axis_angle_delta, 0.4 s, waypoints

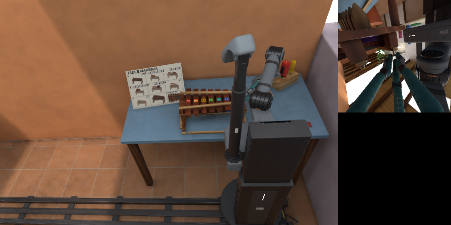R 351 56 237, -71 70 -6, -58 -62 -53, 11. Base. Camera -740 295 1329, 67 15 -73, 6 -99 -15

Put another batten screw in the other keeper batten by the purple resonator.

position: 0.0 0.1 -0.8; gripper: 0.8
